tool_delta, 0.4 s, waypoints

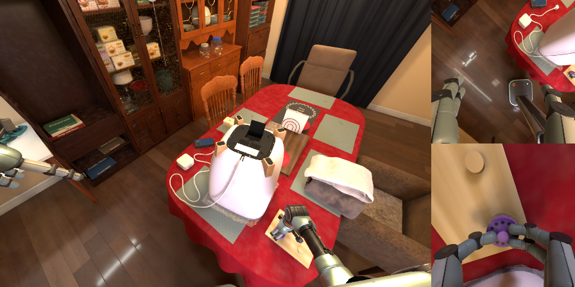R 321 900 264, 0 100 0, -86 0 -51, 17, tips 0 -18 129, 12 16 130, -12 16 130. L -407 339 218, 4 97 25, 100 -5 3, 126, tips 0 75 145, 12 -74 147, -12 -74 147. Base. Camera 929, 0 71 70, 100 0 0

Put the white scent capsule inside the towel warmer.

R500500502500500477499t500500500i500500500m500500500 L501500501500500500500 B500500500
